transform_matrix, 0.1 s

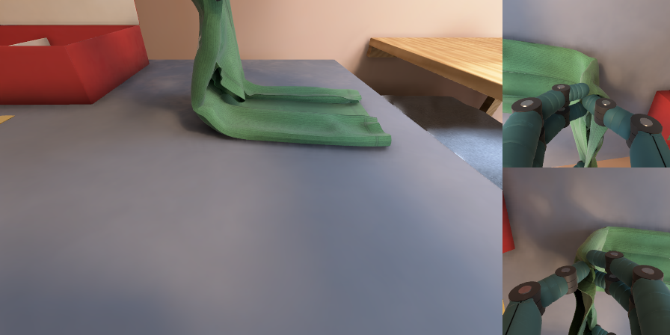R 556 35 971, 11 15 -98, 2 -99 -15, 0, tips 0 -5 142, 12 8 145, -12 8 145. L 439 31 954, 13 16 -98, 0 99 16, 0, tips 0 5 143, 12 -5 144, -12 -6 145. Base. Head 0 38. Camera 185 0 941, 79 0 -62, 0 -100 0
right matrix: 0.994 0.017 0.106 0.556 0.001 -0.988 0.154 0.035 0.108 -0.153 -0.982 0.971; gripper: 0.000; thumb: 0.000 -0.005 0.142; index: 0.012 0.008 0.145; middle: -0.012 0.008 0.145
left matrix: -0.992 0.002 0.126 0.439 0.022 0.987 0.157 0.031 -0.124 0.159 -0.979 0.954; gripper: 0.000; thumb: 0.000 0.005 0.143; index: 0.012 -0.005 0.144; middle: -0.012 -0.006 0.145
base: 0.000 0.000 0.000
head: -0.001 0.664

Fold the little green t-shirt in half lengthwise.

right matrix: 0.994 0.017 0.107 0.556 -0.001 -0.986 0.164 0.023 0.109 -0.164 -0.981 0.975; thumb: 0.000 0.011 0.133; index: 0.012 -0.006 0.139; middle: -0.012 -0.006 0.139
left matrix: -0.992 -0.016 0.123 0.438 0.004 0.986 0.166 0.018 -0.124 0.165 -0.978 0.958; thumb: 0.000 -0.011 0.134; index: 0.012 0.008 0.138; middle: -0.012 0.008 0.138
head: -0.004 0.664
